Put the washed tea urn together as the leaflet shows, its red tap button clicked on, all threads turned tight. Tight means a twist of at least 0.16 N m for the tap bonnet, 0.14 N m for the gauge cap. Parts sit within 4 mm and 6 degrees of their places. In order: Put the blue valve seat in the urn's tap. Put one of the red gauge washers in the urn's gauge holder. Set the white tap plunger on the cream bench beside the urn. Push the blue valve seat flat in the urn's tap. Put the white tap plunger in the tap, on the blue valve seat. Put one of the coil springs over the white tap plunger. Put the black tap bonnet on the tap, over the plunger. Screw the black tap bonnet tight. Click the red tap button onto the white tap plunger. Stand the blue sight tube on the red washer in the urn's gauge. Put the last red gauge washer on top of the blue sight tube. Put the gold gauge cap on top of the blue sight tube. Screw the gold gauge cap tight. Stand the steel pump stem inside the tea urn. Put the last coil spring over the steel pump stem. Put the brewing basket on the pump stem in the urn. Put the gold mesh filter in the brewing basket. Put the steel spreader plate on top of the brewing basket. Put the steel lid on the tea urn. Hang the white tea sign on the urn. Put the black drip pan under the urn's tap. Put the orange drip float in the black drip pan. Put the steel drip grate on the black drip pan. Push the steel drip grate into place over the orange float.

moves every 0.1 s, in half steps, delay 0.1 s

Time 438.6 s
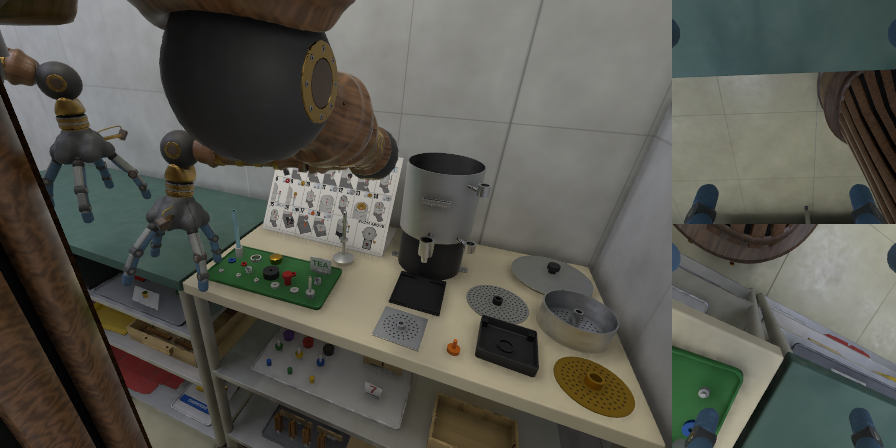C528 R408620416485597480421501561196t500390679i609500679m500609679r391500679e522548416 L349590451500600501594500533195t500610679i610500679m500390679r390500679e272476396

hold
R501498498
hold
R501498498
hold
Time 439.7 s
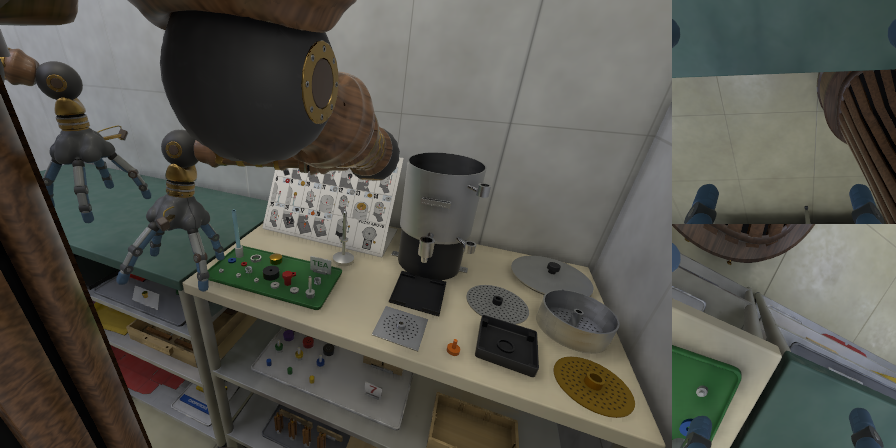C528 R408619417485597481421500562196t500390679i628500670m500609679r372500670e522548416 L349590451500600501594500533195t500610679i610500679m500390679r390500679e272476395

Ri514500490r486500490
Ri508500494r492500494
Ri506500495r494500495
hold
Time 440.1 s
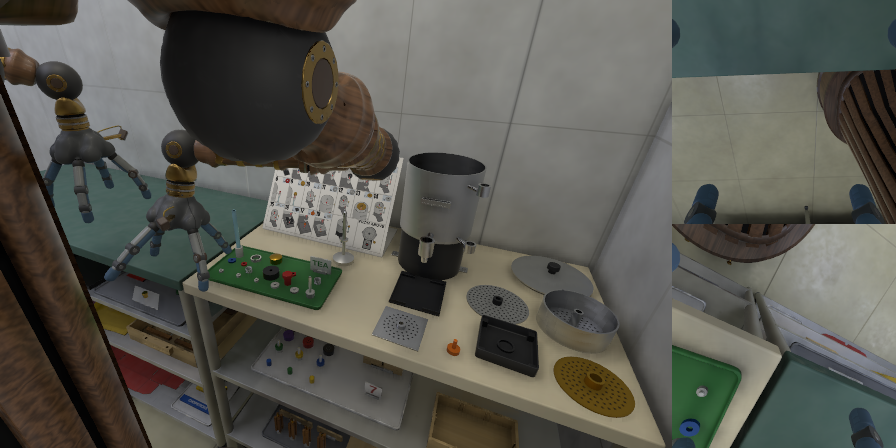C528 R408619417485597481421500562196t500390679i644500659m500609679r356500659e522548416 L349590451500600501594500533195t500610679i610500679m500390679r390500679e272476395

Rt500507501m500491502
Rt500533508m500474507
Rt500542508m500474506
Rt500542505m500474504
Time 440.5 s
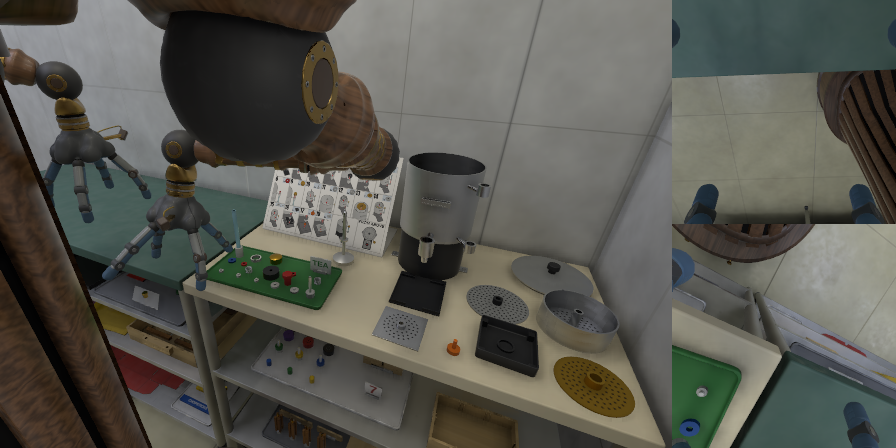C528 R408619417485597481421500562153t500418686i646500658m500590684r354500658e522548416 L349590451500600501594500533195t500610679i610500679m500390679r390500679e272476395

Rt500542499m500473502
Rt500541494m500473500
Rt500537492m500476499
Rt500524493m500478498
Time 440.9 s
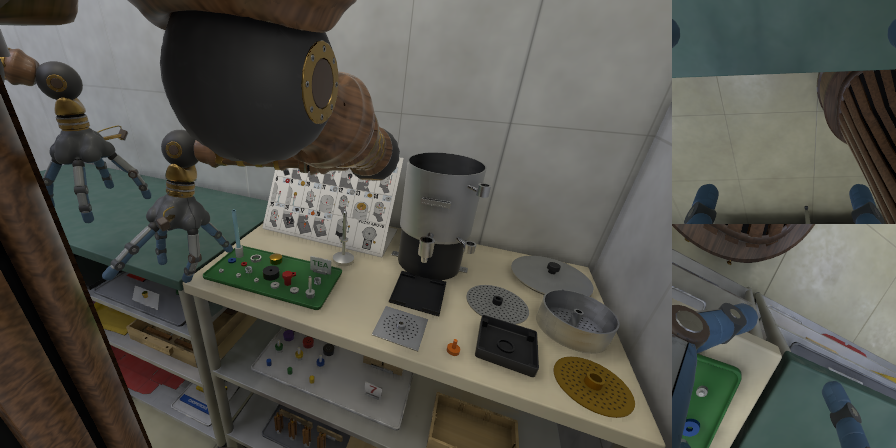C528 R408619417485597481421500562071t500469682i646500658m500560685r354500658e522548416 L349590451500600501594500533195t500610679i610500679m500390679r390500679e272476395

Rt500511497m500480498
Rm500482498
Rt500501500m500482497
Rm500483497
